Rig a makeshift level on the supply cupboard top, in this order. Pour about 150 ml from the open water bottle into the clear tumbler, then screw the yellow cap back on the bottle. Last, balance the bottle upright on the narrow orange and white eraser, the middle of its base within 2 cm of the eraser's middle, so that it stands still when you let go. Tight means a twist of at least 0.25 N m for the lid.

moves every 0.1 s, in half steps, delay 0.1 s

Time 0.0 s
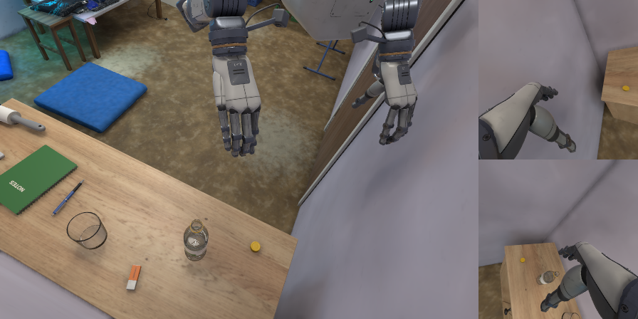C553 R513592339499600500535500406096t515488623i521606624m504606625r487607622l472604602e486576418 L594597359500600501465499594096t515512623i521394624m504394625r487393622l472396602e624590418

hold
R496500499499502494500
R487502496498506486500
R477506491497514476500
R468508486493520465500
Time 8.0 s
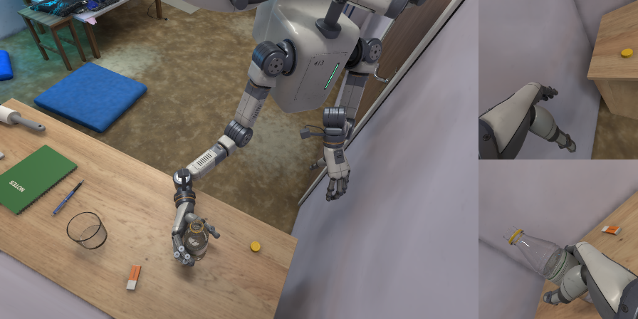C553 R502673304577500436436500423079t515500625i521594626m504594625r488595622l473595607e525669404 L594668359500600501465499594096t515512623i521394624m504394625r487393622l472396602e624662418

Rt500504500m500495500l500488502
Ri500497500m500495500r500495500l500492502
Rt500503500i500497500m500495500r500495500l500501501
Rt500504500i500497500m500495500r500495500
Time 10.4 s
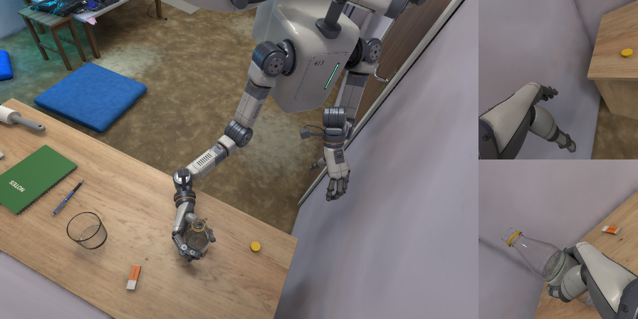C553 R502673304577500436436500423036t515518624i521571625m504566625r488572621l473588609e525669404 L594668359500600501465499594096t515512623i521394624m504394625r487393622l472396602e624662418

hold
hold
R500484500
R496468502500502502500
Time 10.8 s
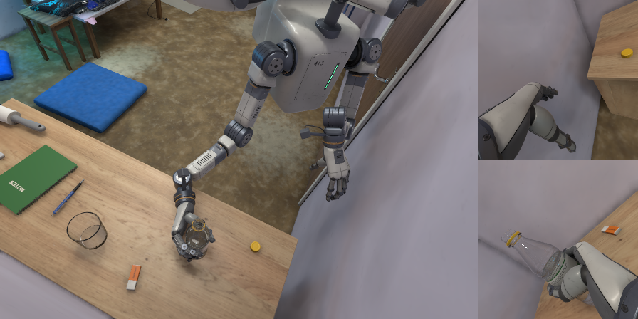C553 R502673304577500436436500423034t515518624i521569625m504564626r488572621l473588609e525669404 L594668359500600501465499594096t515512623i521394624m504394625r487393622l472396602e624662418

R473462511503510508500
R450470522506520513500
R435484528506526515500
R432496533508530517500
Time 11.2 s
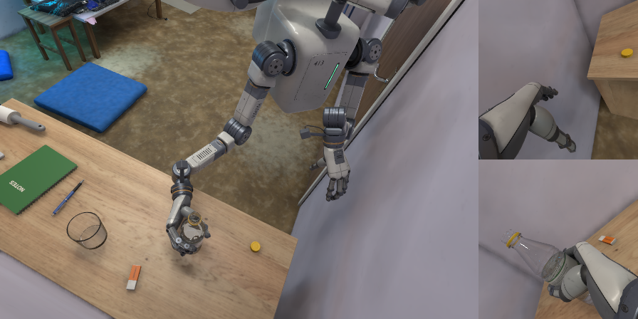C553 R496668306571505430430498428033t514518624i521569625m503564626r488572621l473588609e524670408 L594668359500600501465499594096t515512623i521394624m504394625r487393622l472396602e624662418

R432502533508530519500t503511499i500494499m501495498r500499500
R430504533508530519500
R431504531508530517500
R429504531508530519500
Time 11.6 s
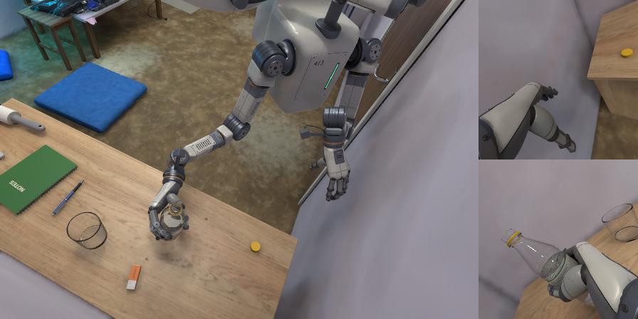C553 R480668313553518417417492445033t515518624i521569625m504564626r488571621l473588609e523671414 L594668359500600501465499594096t515512623i521394624m504394625r487393622l472396602e624662418

R431504531508530519500
R431506531510530519500
R433504531510528519500
R431504531508528519500
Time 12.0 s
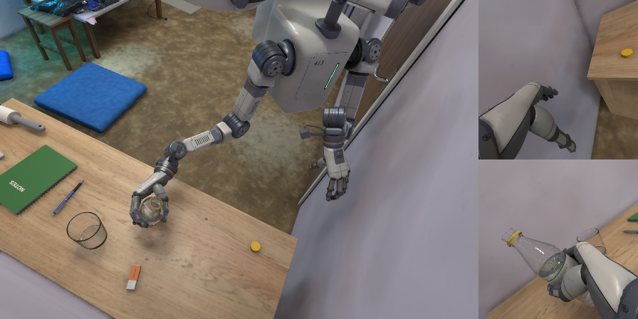C553 R464670319529530409408483465033t515518624i521569625m504564626r488571621l473588609e523671416 L594668359500600501465499594096t515512623i521394624m504394625r487393622l472396602e624662418

R431504529508530519500
R435506526508530517500
R433506529508530517500
R433506529510530519500
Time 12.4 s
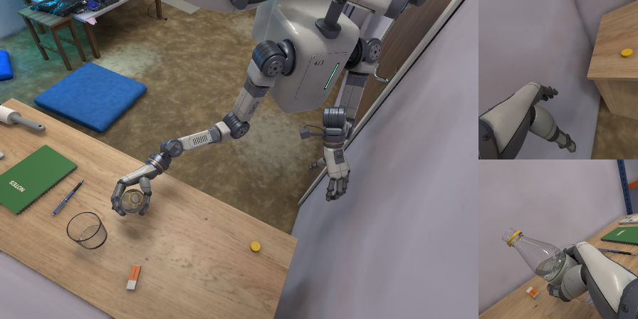C553 R448672325504538407405472485033t515518624i521569625m504564626r488571621l473588609e523671415 L594668359500600501465499594096t515512623i521394624m504394625r487393622l472396602e624662418

R431506529510530519500
R433506529510530519500
R433506527508530519500
R433506527508530517500
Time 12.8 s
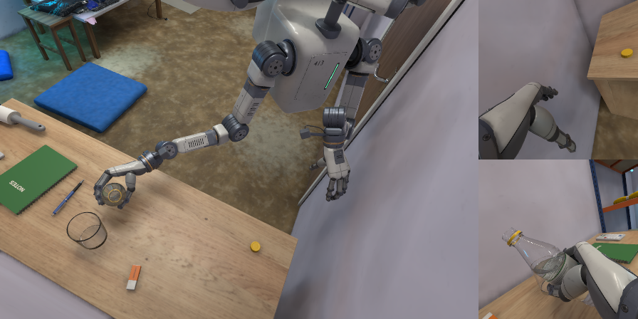C553 R432674332478543412408460503033t515518624i521569625m504564626r488571621l473588609e522670410 L594668359500600501465499594096t515512623i521394624m504394625r487393622l472396602e624662418

R433506527508530517500
R433508527510530519500
R437508524514528518500
R442508521516526518500
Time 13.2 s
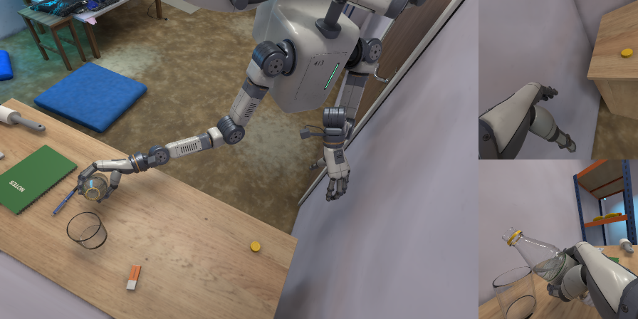C553 R416676338454543423417447520033t516518624i521569625m504564626r488571621l473588609e517667405 L594668359500600501465499594096t515512623i521394624m504394625r487393622l472396602e624662418

R462506515522518517500
R479506511528510517500
R491502507530504514500t500511499m500495497r500499500
R497500504526500511500
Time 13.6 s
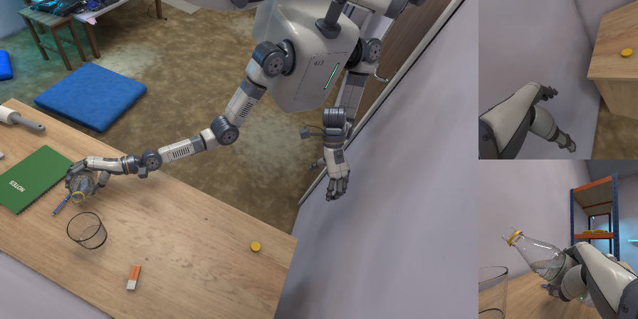C553 R406678343438547438428434521033t516518624i521569625m504564626r488571621l473588609e512664401 L594668359500600501465499594096t515512623i521394624m504394625r487393622l472396602e624662418

R500500502519500506500
R500500502512500502500
R502500502506500501500
hold
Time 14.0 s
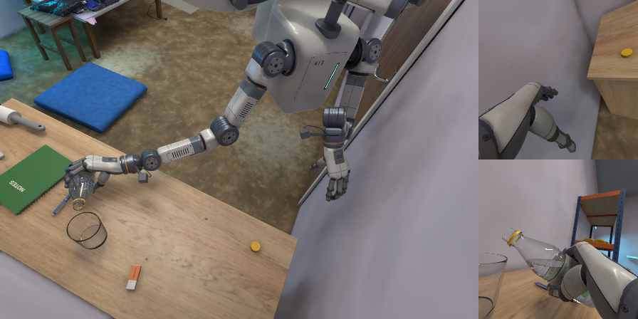C553 R406679344435553445432428511034t516518624i521569625m504564625r488571621l473588609e512663400 L594668359500600501465499594096t515512623i521394624m504394625r487393622l472396602e624662418

R500498500
hold
R500496498502500500500
R505488491510502503500
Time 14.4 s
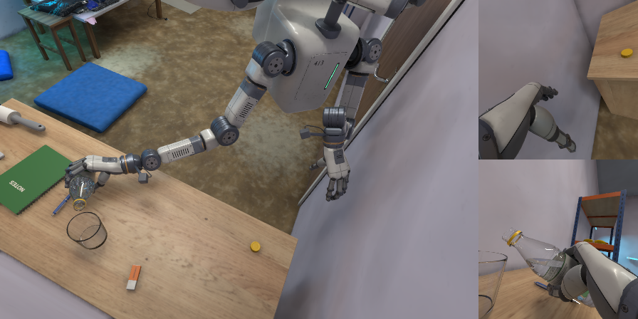C553 R406679344435553446432427511034t516518624i521569625m504564625r488571621l473588609e512663400 L594668359500600501465499594096t515512623i521394624m504394625r487393622l472396602e624662418

R506478487521506503500
R505482491523504505500t499511499i500495499r500499500
R500486498523502507500
R499488504521500509500t501514498i500493499m500495499
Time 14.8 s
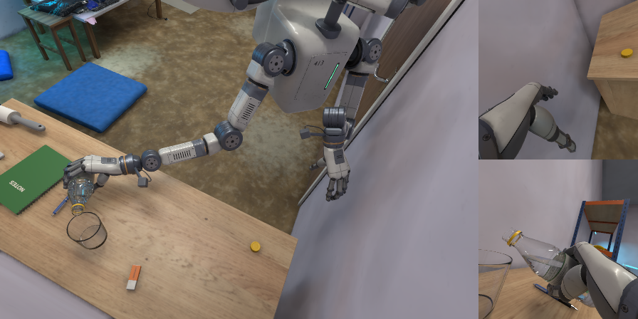C553 R406676342432557454434425504034t515518624i521569625m504564625r488571621l473588609e515662394 L594668359500600501465499594096t515512623i521394624m504394625r487393622l472396602e624662418

R499484504521500509500
R500488502517500506500
R502490500508500503500
R502490500506500503500
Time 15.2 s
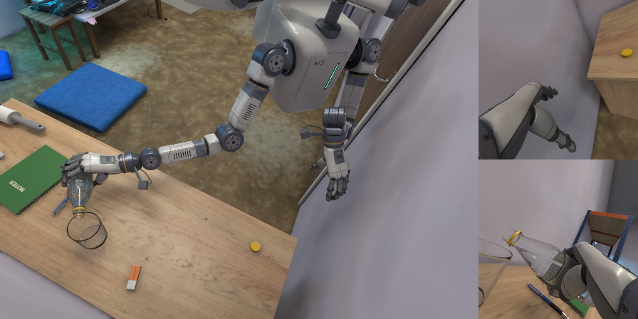C553 R406674343429559463439421492033t516518624i521569625m504564626r488571621l473588609e516661392 L594668359500600501465499594096t515512623i521394624m504394625r487393622l472396602e624662418

R500492500506500501500
R500494502508500501500
R500492502508500503500
R500492500506500503500
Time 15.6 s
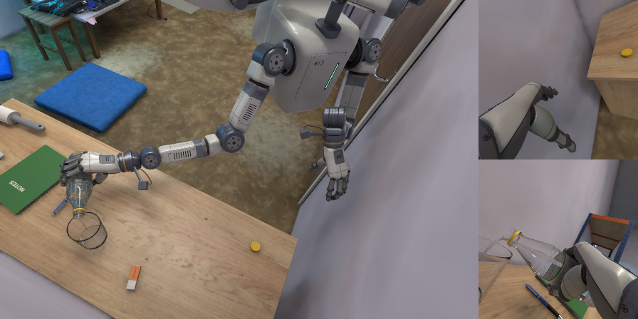C553 R406673343428560466440421488033t516518624i521569625m504564626r488571621l473588609e517661391 L594668359500600501465499594096t515512623i521394624m504394625r487393622l472396602e624662418

R500492500506500503500
R500492500506500501500
R502494500504500501500
hold
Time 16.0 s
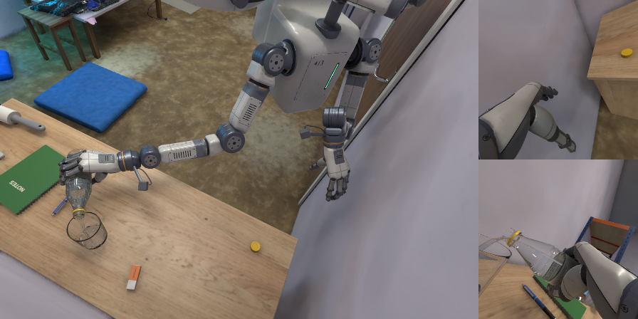C553 R406671343426560469442420484033t516518624i521569625m504564626r488571621l473588609e517661390 L594668359500600501465499594096t515512623i521394624m504394625r487393622l472396602e624662418

R500498500502500500500
hold
hold
R502498502
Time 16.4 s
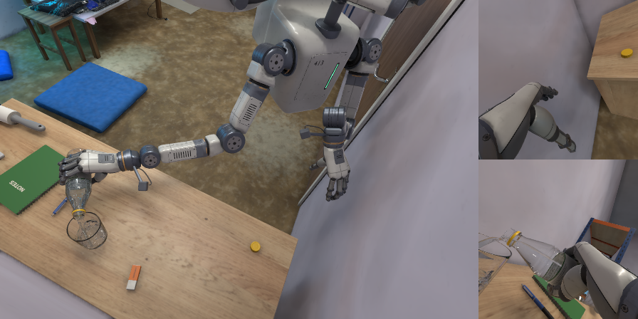C553 R406671343426560469442420483033t516518624i521569625m504564626r488571621l473588609e517661390 L594668359500600501465499594096t515512623i521394624m504394625r487393622l472396602e624662418

hold
hold
R500498500
hold
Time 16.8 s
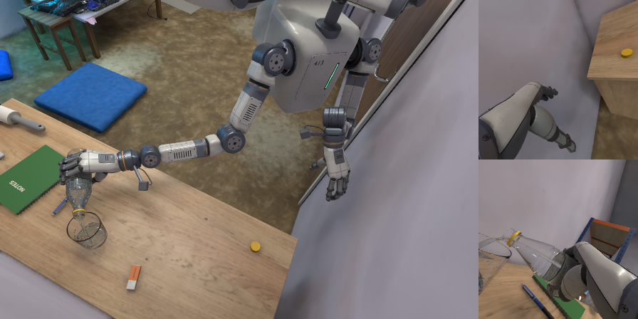C553 R406671343426560469442420483033t516518624i521569625m504564626r488571621l473588609e517661390 L594668359500600501465499594096t515512623i521394624m504394625r487393622l472396602e624662418

hold
hold
hold
hold
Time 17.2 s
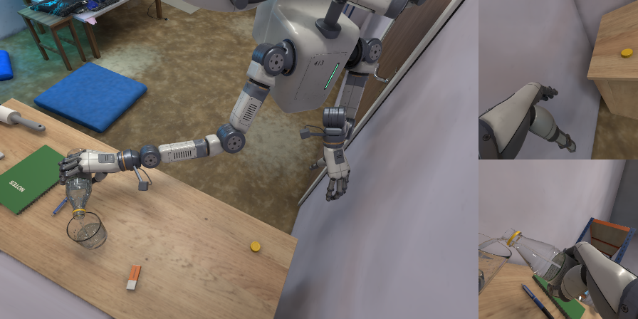C553 R406671343426560469442420483033t516518624i521569625m504564626r488571621l473588609e517661390 L594668359500600501465499594096t515512623i521394624m504394625r487393622l472396602e624662418

hold
hold
hold
hold
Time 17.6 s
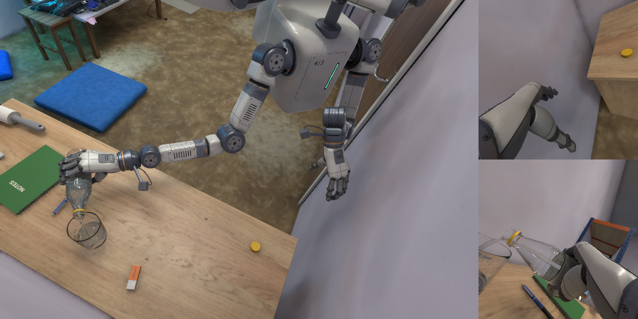C553 R406671343426560469442420483033t516518624i521569625m504564626r488571621l473588609e517661390 L594668359500600501465499594096t515512623i521394624m504394625r487393622l472396602e624662418

hold
hold
hold
hold
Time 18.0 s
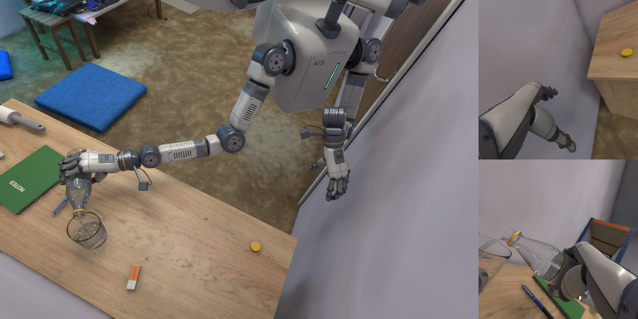C553 R406671343426560469442420483033t516518624i521569625m504564626r488571621l473588609e517661390 L594668359500600501465499594096t515512623i521394624m504394625r487393622l472396602e624662418

hold
hold
hold
R502496502502500500500
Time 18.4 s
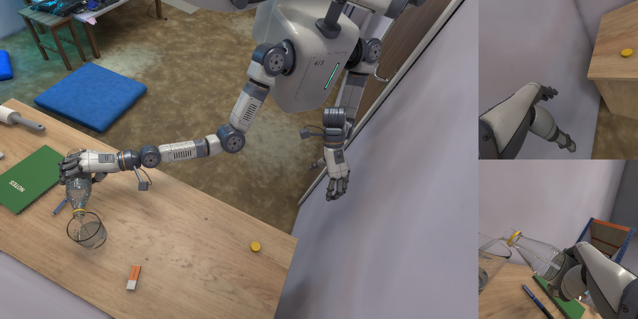C553 R406671343426560469442420483033t516518624i521569625m504564626r488571621l473588609e517661390 L594668359500600501465499594096t515512623i521394624m504394625r487393622l472396602e624662418

R504494501504500501500
hold
hold
R500498500
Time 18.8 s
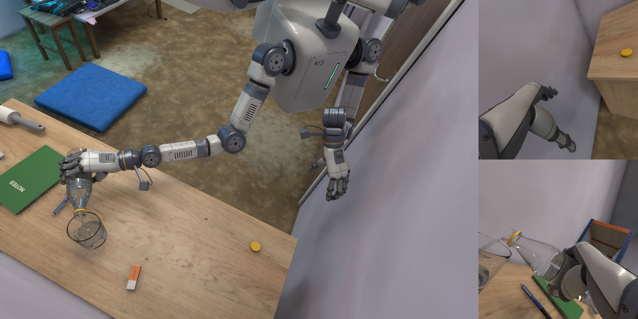C553 R406670344426560471442420482033t516518624i521569625m504564626r488571621l473588609e518661390 L594668359500600501465499594096t515512623i521394624m504394625r487393622l472396602e624662418

hold
hold
hold
hold
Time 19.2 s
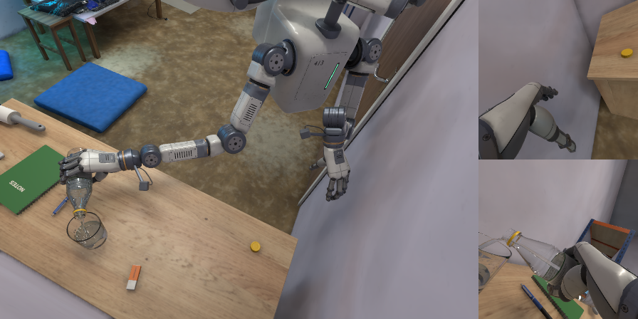C553 R406670344426560471442420482033t516518624i521569625m504564626r488571621l473588609e518661390 L594668359500600501465499594096t515512623i521394624m504394625r487393622l472396602e624662418

hold
hold
hold
hold
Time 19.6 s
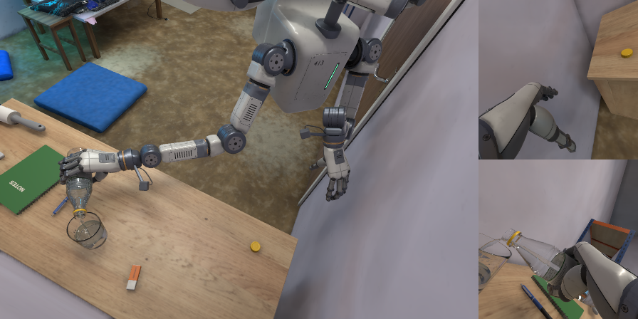C553 R406670344426560471442420482033t516518624i521569625m504564626r488571621l473588609e518661390 L594668359500600501465499594096t515512623i521394624m504394625r487393622l472396602e624662418

hold
hold
hold
hold
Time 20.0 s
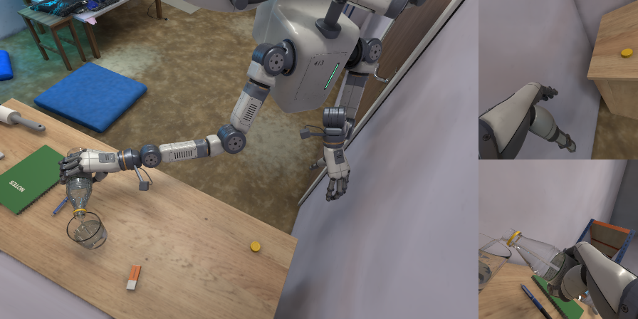C553 R406670344426560471443420482033t516518624i521569625m504564626r488571621l473588609e518661390 L594668359500600501465499594096t515512623i521394624m504394625r487393622l472396602e624662418

hold
hold
hold
hold
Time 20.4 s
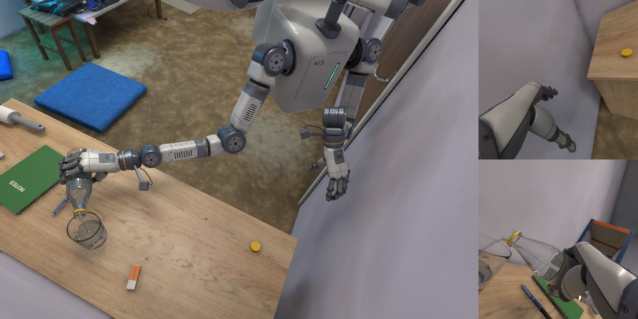C553 R406670344426560471442420482033t516518624i521569625m504564626r488571621l473588609e518661390 L594668359500600501465499594096t515512623i521394624m504394625r487393622l472396602e624662418

hold
R500502502496500499500
R500508502489500495500
R500514500485500494500
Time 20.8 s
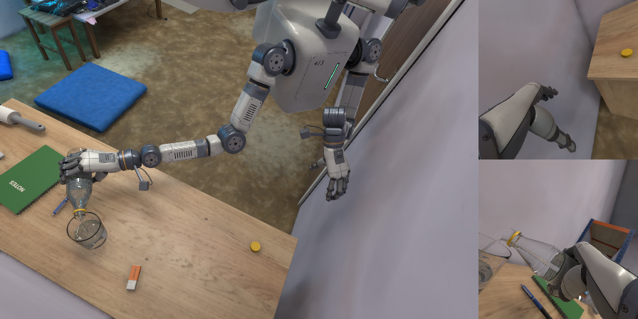C553 R406670344426560470442420483033t516518624i521569625m504564626r488571621l473588609e518661390 L594668359500600501465499594096t515512623i521394624m504394625r487393622l472396602e624662418

R500516500481500492500
R500516498479500491500
R502516498479500491500
R502514498479500493500
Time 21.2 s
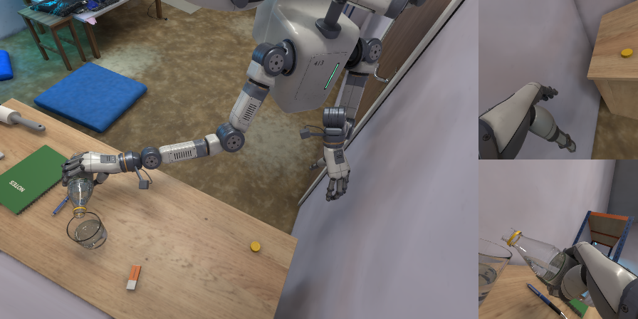C553 R406674343429559461438422494033t516519624i521569625m504564626r488571621l473588609e517662392 L594668359500600501465499594096t515512623i521394624m504394625r487393622l472396602e624662418

R502510498479500493500
R502506498479500493500
R502504498481500492500
R501506496483500492500
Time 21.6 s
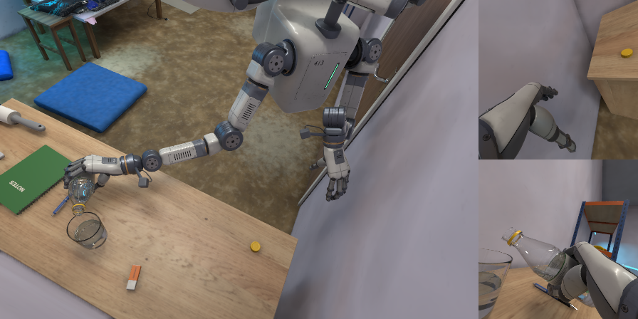C553 R407676342433556452434426507033t516519624i521569625m504564626r488571621l473588609e515662394 L594668359500600501465499594096t515512623i521394624m504394625r487393622l472396602e624662418

R501504496485500494500
R500502498491500495500
R500500500498500498500
hold
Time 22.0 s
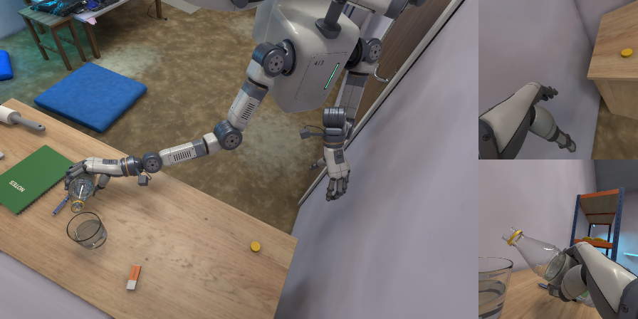C553 R407677341435553446430430515033t516519624i521569625m504564626r488571621l473588609e515662395 L594668359500600501465499594096t515512623i521394624m504394625r487393622l472396602e624662418

hold
hold
hold
hold
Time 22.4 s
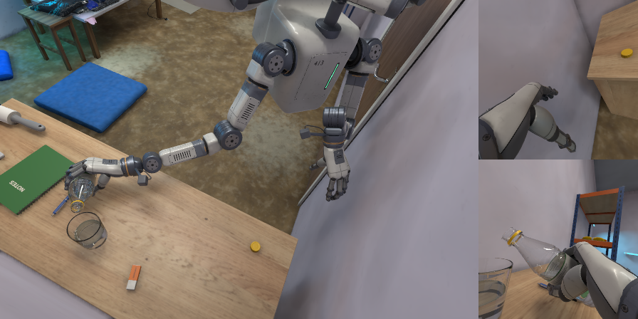C553 R407677341435553446430430515033t516519624i521569625m504564626r488571621l473588609e515662395 L594668359500600501465499594096t515512623i521394624m504394625r487393622l472396602e624662418

hold
hold
hold
hold
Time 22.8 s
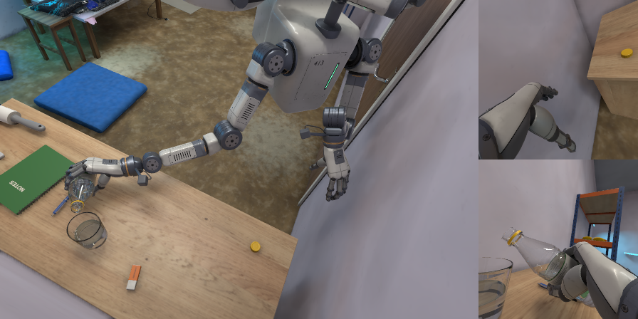C553 R407677341435553446430430515033t516519624i521569625m504564626r488571621l473588609e515662395 L594668359500600501465499594096t515512623i521394624m504394625r487393622l472396602e624662418

R506494499483498492500 L499500494495500509500t500497501i500502501m500501500r500505500l500503502e512500500
R516490498468494484500 L497500488490498517500t500484504i500508503m500505501e525502503
R544488496471482479500 L496500480486496530500t500496501i500502501m500501500e537504509
R572488493481472478500 L493500475481496539500t500483503i500509502m500506500e547508518
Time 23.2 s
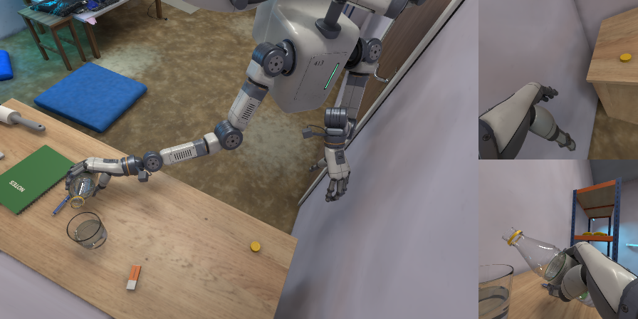C553 R409676340439550438426436521033t516519624i521569625m504564626r488571621l473588609e516663396 L593668358494600497465500593096t515507625i521397625m504395626r488397622l472398604e626662418

R590488491489466477500 L492502471476494547500t500505498i500498499m500502499e558508527
R595488490495462478500 L490502469474494552500t500495501i500501500m500502500e565506532
R595488490499460480500e537520540 L488504467474494552500t500509498i500493498e567502534
R597490488500460482500e529516539 L488504467472494552500t500498501i500495499m500502501e551506540
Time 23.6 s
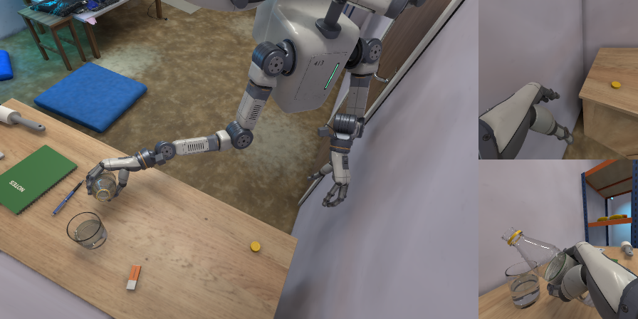C553 R428674338465551421413451508033t516519624i521569625m504564626r488571621l473588609e527669403 L590668351462591481460503592084t515502626i521405627m504399625r488398622l472399604e638664423

R595492486500460482500e523512539 L488506467472494552500t500491501i500499500m500504500e522516550
R595492486499460480500 L486506468474494552500t500487502i500502500m500504500
R595490486497460480500 L486506466474494552500t500492501i500502501
R595492486497460480500 L486508466472492552500t500513497i500495498m500496499
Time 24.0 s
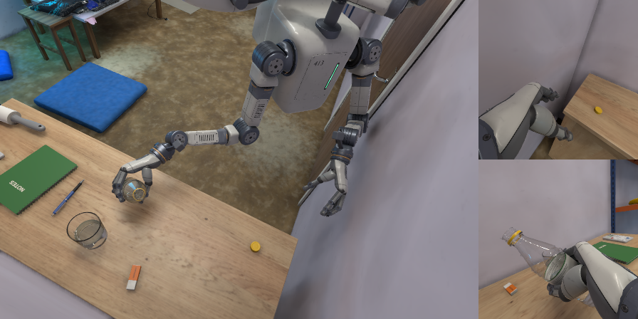C553 R450672334497553415409464481033t516519624i521569625m504564626r488571621l473588609e532672411 L585668343433564463455504589076t515494627i521404627m504403626r487398622l472399604e645666433

R597492484499460480500 L486508466472492552500m500496500
R595492484499462480500 L484506466472494550500
R597494484497460480500 L486506468476494545500t500505499m500499500
R595494484497460480500 L487506473481494539500
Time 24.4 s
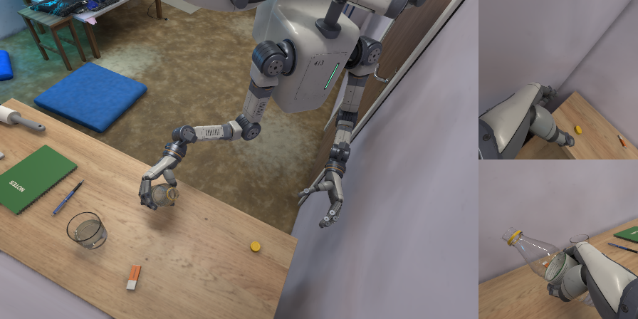C553 R473671331529550418414477455033t515519624i521569625m504564626r488571621l473588609e534673417 L581668335417526451449502586091t515506624i521400625m504399625r487398622l472399604e636670440

R595492484500460482500e504500501 L490504481485496528500
R594492482498462482500 L495502489490498517500
R596492480497462480500 L497500494
R596494482499462480500
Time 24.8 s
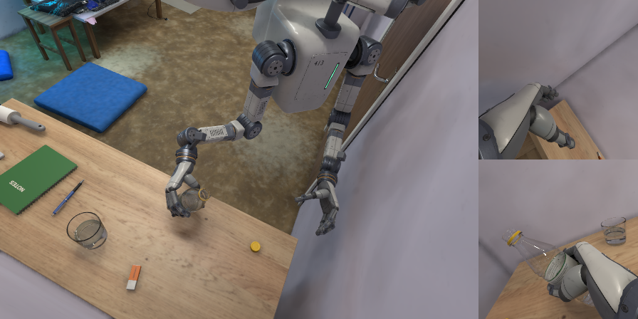C553 R495669327558542431428487432032t515519624i521569625m504564626r488571621l473588609e535673418 L579669330415501447447500585093t515508624i521399625m504399625r487398622l472399604e629671439

R594494482499462480500
R596494482497462480500
R598494479498462482500
R600494479498460482500
